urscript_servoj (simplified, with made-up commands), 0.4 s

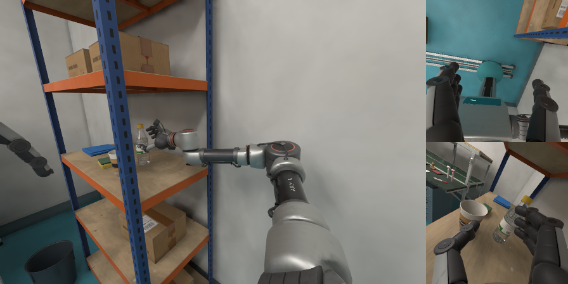R joints -39 106 36 96 15 -10 147, 729 -540 1115, 99 9 -11, 13 -85 51, 63, tips 0 -41 145, 23 39 146, 0 39 146, -23 39 146. L joints 144 -7 -124 51 -26 102 -43, 478 -76 1180, 0 0 -100, 0 -100 0, 126, tips 0 76 145, 23 -74 147, 0 -74 147, -23 -74 147. Torso joints 513. Base. Camera 99 -80 1293, 50 -83 -25, -85 -52 0
right: servoj([-0.6892, 1.8437, 0.6223, 1.6757, 0.2546, -0.1705, 2.5669])
right: rq_move(127)
right: set_thumb([0.000, -0.041, 0.145])
right: set_index([0.023, 0.039, 0.146])
right: set_middle([0.000, 0.039, 0.146])
right: set_ring([-0.023, 0.039, 0.146])
left: servoj([2.5213, -0.1191, -2.1590, 0.8831, -0.4551, 1.7735, -0.7543])
left: rq_move(0)
left: set_thumb([0.000, 0.076, 0.145])
left: set_index([0.023, -0.074, 0.147])
left: set_middle([0.000, -0.074, 0.147])
left: set_ring([-0.023, -0.074, 0.147])
set_torso([0.513])
set_base([0.000, 0.000, 0.0000])

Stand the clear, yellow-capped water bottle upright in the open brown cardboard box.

right: servoj([-0.6530, 1.9873, 0.5534, 1.6041, 0.5246, -0.3341, 2.6821])
right: rq_move(126)
right: set_thumb([0.000, -0.042, 0.145])
right: set_index([0.023, 0.040, 0.146])
right: set_middle([0.000, 0.040, 0.146])
right: set_ring([-0.023, 0.040, 0.146])
